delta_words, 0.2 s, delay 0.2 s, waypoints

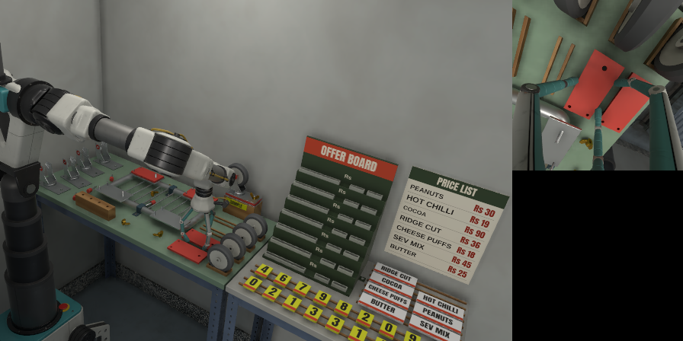R -84 963 1281, 0 100 0, -49 0 -87, 76, tips 0 -49 199, 36 23 199, -36 22 199. Base. Camera 981, 6 45 89, 99 -13 0

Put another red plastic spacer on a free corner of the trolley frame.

R left 1 up 15 tipaway 0 close 15t500514499i495488499m504490499 B500500500
